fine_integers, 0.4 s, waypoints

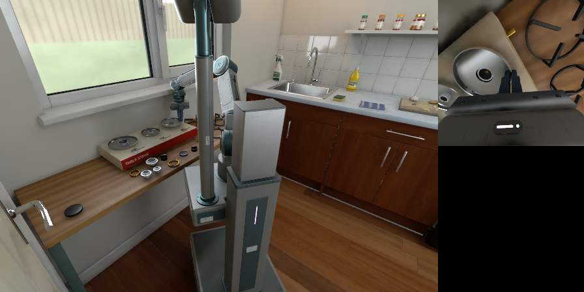R 589 181 101, 0 1 -100, 16 -99 -1, 3. Base. Camera -701 274 605, 85 -23 -48, -26 -97 0
58870,18130,10086,-31209,-2570,56,272,0,0,0

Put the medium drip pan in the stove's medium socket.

58905,18176,8678,-31180,-2723,-3,0,5,0,-1
